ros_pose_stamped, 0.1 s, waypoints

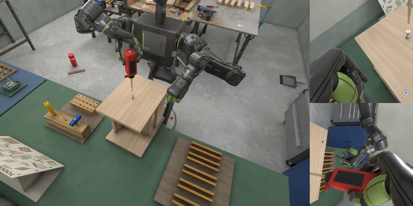R 492 68 1337, 50 49 -71, -71 71 -1, 39, tips 23 20 125, 21 73 125, 4 75 126, -13 72 121, -27 86 110. L 454 246 1154, -3 -21 -98, -98 20 -1, 0, tips 21 -44 80, 18 -48 125, 7 -44 74, -10 -40 67, -22 -39 59. Base. Camera 995 379 1778, -60 -22 -77, -41 91 6
right_pose: {position: {x: 0.4918, y: 0.0680, z: 1.3374}, orientation: {x: -0.356, y: 0.854, z: 0.143, w: 0.351}}
right_gripper: {position: 0.0387}
right_thumb: {thumb_x: 0.0234, thumb_y: 0.0200, thumb_z: 0.1245}
right_index: {index_x: 0.0208, index_y: 0.0727, index_z: 0.1251}
right_middle: {middle_x: 0.0039, middle_y: 0.0746, middle_z: 0.1263}
right_ring: {ring_x: -0.0130, ring_y: 0.0719, ring_z: 0.1214}
right_little: {little_x: -0.0273, little_y: 0.0864, little_z: 0.1100}
left_pose: {position: {x: 0.4535, y: 0.2460, z: 1.1536}, orientation: {x: 0.628, y: -0.771, z: 0.072, w: 0.080}}
left_gripper: {position: 0.0000}
left_thumb: {thumb_x: 0.0207, thumb_y: -0.0440, thumb_z: 0.0802}
left_index: {index_x: 0.0175, index_y: -0.0478, index_z: 0.1245}
left_middle: {middle_x: 0.0066, middle_y: -0.0439, middle_z: 0.0742}
left_ring: {ring_x: -0.0101, ring_y: -0.0398, ring_z: 0.0665}
left_little: {little_x: -0.0221, little_y: -0.0389, little_z: 0.0594}
base: {forward: 0.0000, left: 0.0000, turn_left: 0.000}

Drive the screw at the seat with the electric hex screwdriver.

right_pose: {position: {x: 0.4931, y: 0.0670, z: 1.3240}, orientation: {x: -0.353, y: 0.856, z: 0.141, w: 0.350}}
right_gripper: {position: 0.0227}
right_thumb: {thumb_x: 0.0205, thumb_y: 0.0391, thumb_z: 0.1205}
right_index: {index_x: 0.0205, index_y: 0.0648, index_z: 0.1234}
right_middle: {middle_x: 0.0042, middle_y: 0.0662, middle_z: 0.1240}
right_ring: {ring_x: -0.0127, ring_y: 0.0703, ring_z: 0.1209}
right_little: {little_x: -0.0279, little_y: 0.0892, little_z: 0.1092}
left_pose: {position: {x: 0.4550, y: 0.2452, z: 1.1535}, orientation: {x: 0.630, y: -0.769, z: 0.072, w: 0.080}}
left_thumb: {thumb_x: 0.0209, thumb_y: -0.0448, thumb_z: 0.0807}
left_index: {index_x: 0.0168, index_y: -0.0484, index_z: 0.1241}
left_middle: {middle_x: 0.0059, middle_y: -0.0437, middle_z: 0.0742}
left_ring: {ring_x: -0.0102, ring_y: -0.0398, ring_z: 0.0664}
left_little: {little_x: -0.0219, little_y: -0.0390, little_z: 0.0598}
